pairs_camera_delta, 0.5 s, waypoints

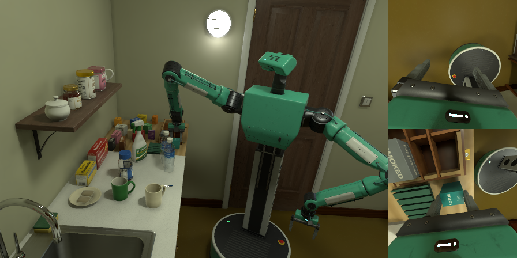R -124 75 1884, -5 91 41, 100 5 2, 53. L 584 559 1454, -6 91 41, -89 -23 39, 110. Base. Camera 1804, 6 -91 -41

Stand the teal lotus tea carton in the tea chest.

R: position x=-5 y=-62 z=-13 grip=-8 | L: position x=+0 y=+0 z=+0 | base forward=+0 left=+0 turn_left=+0.0
